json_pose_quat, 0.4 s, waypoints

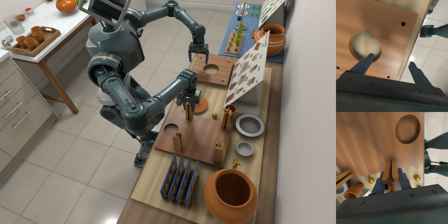R 420 -232 127, 0 0 -100, -97 24 0, 32. L 456 203 85, 1 0 -100, -97 23 -1, 96. Base. Camera 468 -919 955, -14 62 -78, 99 11 -9
{"right": {"position": [0.420, -0.232, 0.127], "rotation": [0.001, -0.618, 0.786, 0.000], "gripper": 0.032}, "left": {"position": [0.456, 0.203, 0.085], "rotation": [0.002, -0.619, 0.785, -0.004], "gripper": 0.096}, "base": [0.000, 0.000, 0.000]}

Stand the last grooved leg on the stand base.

{"right": {"position": [0.420, -0.232, 0.122], "gripper": 0.000}}
